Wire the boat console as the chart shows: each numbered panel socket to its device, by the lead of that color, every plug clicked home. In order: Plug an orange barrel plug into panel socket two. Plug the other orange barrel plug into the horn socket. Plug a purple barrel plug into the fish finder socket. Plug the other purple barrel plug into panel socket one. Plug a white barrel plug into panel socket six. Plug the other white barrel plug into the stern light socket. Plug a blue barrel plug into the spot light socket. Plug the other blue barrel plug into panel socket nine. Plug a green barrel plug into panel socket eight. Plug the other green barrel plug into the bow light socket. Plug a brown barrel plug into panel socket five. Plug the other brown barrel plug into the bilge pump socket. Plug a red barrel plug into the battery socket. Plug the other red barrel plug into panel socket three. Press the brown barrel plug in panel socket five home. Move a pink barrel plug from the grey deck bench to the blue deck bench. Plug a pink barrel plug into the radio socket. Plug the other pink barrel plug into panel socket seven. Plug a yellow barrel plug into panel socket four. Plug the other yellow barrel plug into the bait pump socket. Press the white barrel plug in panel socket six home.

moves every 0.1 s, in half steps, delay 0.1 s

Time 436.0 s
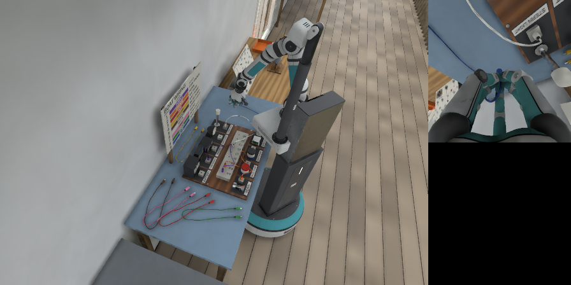C548 R552803609493597523407485534001t500493644i508498645m506507644r495507645l492498645e610661564

R475498429515450493500
R473498430515450495500
R475498429514450497500
R475500429514450497500
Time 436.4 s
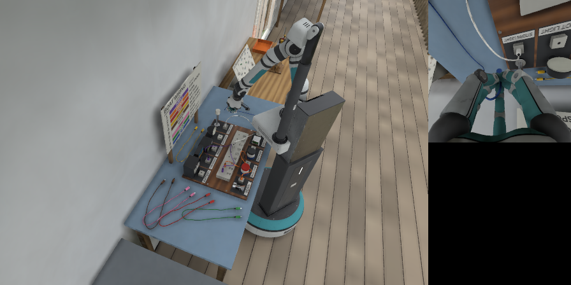C548 R544802591486594532401489491001t500493644i508498645m506507644r495507645l492498645e611660557

R473502428514450497500
R472506424514450499500
R470512422512450500500
R470526422511450496500
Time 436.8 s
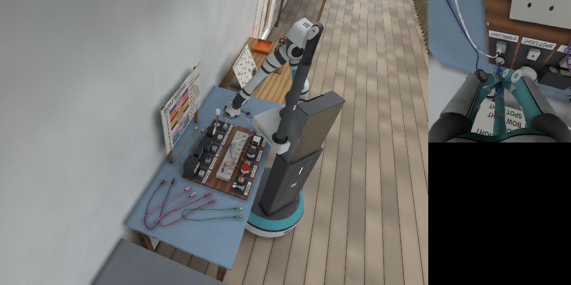C548 R538802577476591535410493458001t500493644i508498645m506507644r495507645l492498645e609660553

R470542426511452492500
R477560441508462490500
R485568462506474489500
R492562481504486489500
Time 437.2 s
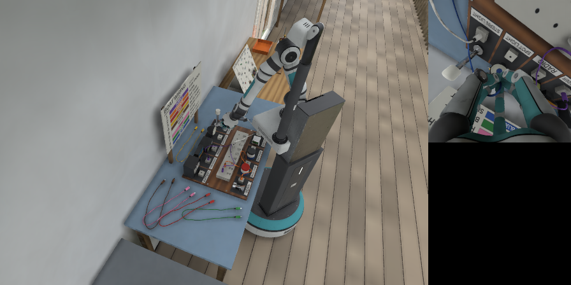C548 R532812561470589533429502429001t500493644i508498645m505507644r495507645l492498645e596665547

R499550494502496489500
R502528500
hold
hold
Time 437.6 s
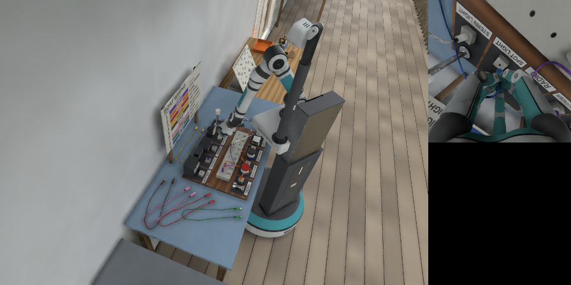C548 R530823558474591534434509425001t500493644i508498645m505507644r495507645l492498645e584672544

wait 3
R502498502
R500498502
R500498502
hold
